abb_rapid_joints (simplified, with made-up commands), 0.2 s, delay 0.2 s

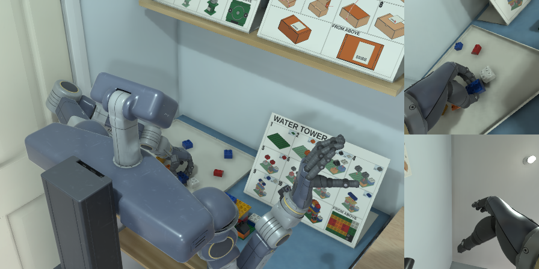R joints 22 20 24 144 33 -13 -50, 294 -414 530, 53 -74 42, -13 41 90, 96, tips 15 -12 123, 21 106 124, 4 106 125, -13 107 122, -28 104 102. L joints 63 95 -120 110 46 -35 62, 471 241 25, 0 0 -100, -98 21 0, 25, tips 15 -27 124, 25 -67 125, 7 -68 125, -10 -40 60, -21 -39 55. Torso joints 543. Base. Camera -584 -744 1229, 62 53 -58, 65 -76 1
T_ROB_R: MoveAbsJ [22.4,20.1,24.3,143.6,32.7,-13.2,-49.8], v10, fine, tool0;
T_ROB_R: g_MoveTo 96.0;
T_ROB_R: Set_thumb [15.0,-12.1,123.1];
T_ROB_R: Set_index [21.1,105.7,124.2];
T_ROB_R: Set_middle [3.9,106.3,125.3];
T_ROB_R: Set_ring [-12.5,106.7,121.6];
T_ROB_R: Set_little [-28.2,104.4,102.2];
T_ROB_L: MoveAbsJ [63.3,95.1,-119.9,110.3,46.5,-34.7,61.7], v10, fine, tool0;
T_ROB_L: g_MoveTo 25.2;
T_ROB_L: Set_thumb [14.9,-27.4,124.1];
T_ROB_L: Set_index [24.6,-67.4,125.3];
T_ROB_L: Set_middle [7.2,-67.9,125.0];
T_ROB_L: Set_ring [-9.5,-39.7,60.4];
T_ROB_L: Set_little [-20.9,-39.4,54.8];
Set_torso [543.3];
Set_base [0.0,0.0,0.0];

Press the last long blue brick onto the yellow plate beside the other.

T_ROB_R: MoveAbsJ [23.2,18.5,23.5,143.6,33.8,-11.7,-50.4], v40, fine, tool0;
T_ROB_R: Set_thumb [14.9,-12.0,123.1];
T_ROB_R: Set_index [21.1,105.6,124.3];
T_ROB_R: Set_ring [-12.6,106.7,121.6];
T_ROB_L: MoveAbsJ [65.8,91.9,-115.7,110.9,48.8,-38.4,55.9], v100, fine, tool0;
T_ROB_L: g_MoveTo 10.2;
T_ROB_L: Set_thumb [19.0,-62.8,109.0];
T_ROB_L: Set_index [21.5,-47.8,118.4];
T_ROB_L: Set_middle [5.7,-48.9,117.0];
T_ROB_L: Set_ring [-9.5,-40.7,56.9];
T_ROB_L: Set_little [-20.8,-39.9,53.0];
Set_torso [546.7];
Set_base [0.0,-0.1,0.0];
